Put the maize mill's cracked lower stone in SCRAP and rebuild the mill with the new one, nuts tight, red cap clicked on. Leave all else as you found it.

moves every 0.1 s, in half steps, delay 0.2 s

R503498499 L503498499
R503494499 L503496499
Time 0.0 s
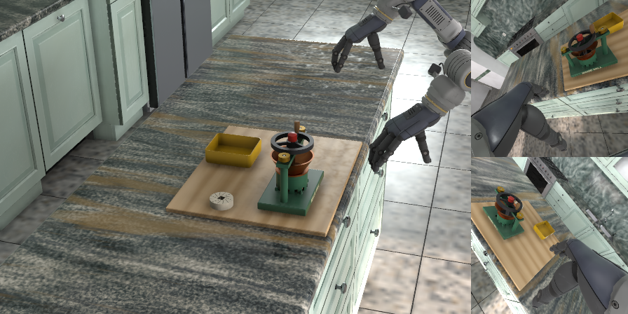C528 R575681716500600500400500492096t515488623i521606624m504606625r487607622l472604602e652682742 L582693609500600500600500508096t515512623i521394624m504394625r487393622l472396602e659692635

R503484497e500486500 L503486497e500486500
R503470497e500472500 L502470496e500472500
R503458497e500462500 L503458497e498460499
R503450497e496454500 L503450497e497454501
R503450499e496454500 L503450499e497454501
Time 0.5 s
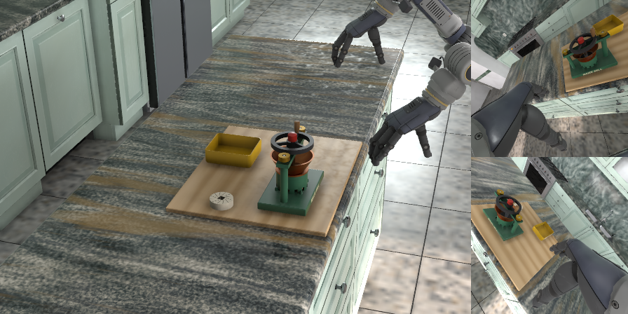C528 R575675716500600500400500492096t515488623i521606624m504606625r487607622l472604602e652676743 L582687609500600500600500508096t515512623i521394624m504394625r487393622l472396602e659686635

R501456498e498460499 L501458498e498460499
R501458498e500460500 L501458498e500460500
R503458497e500460500 L503458497e500458500
R503458497e500462500 L503460497e500460500
R503458497e500462500 L503460497e500462500
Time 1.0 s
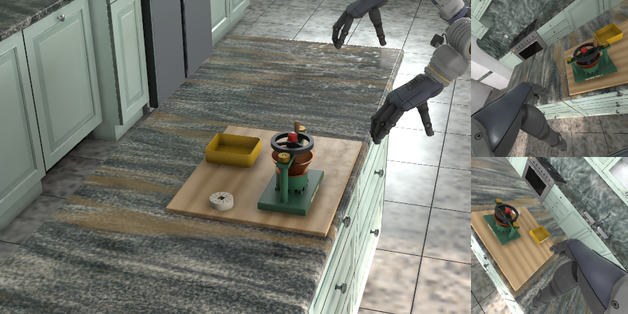C528 R575663716500600500400500492096t515488623i521606624m504606625r487607622l472604602e652664743 L582675609500600500600500508096t515512623i521394624m504394625r487393622l472396602e659674635

R503460499e500462500 L503462499e500462500
R503462499e500464500 L503464499e500464500
R503464497e500466500 L503464499e500466500
R503464497e500466500 L502464496e500466500
R503470497e503472499 L502472496e503470499
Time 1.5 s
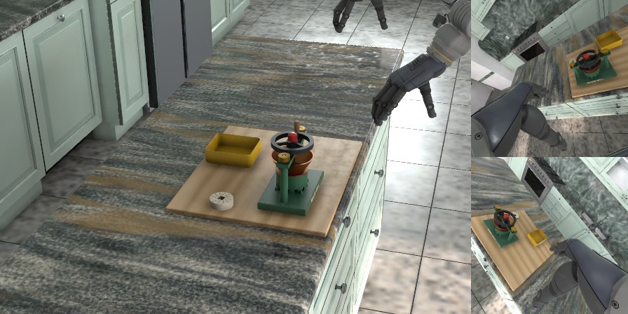C528 R575652716500600500400500492096t515488623i521606624m504606625r487607622l472604602e652654743 L582664609500600500600500508096t515512623i521394624m504394625r487393622l472396602e659663635

R503484497e505482498 L503484497e505482498
hold
hold
R501498498
R501496498
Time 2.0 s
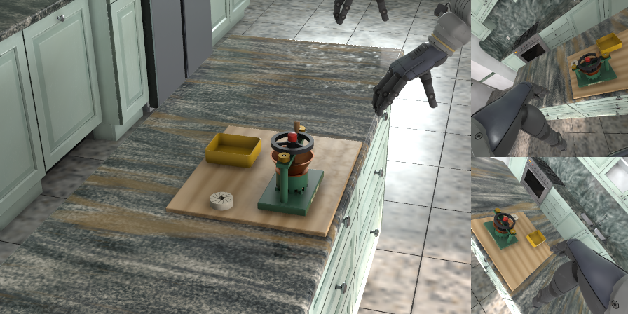C528 R575649716500600500400500492096t515488623i521606624m504606625r487607622l472604602e653649742 L582661608500600500600500508096t515512623i521394624m504394625r487393622l472396602e659659635

hold
B503502498
B511509493
B521517486
B530525479
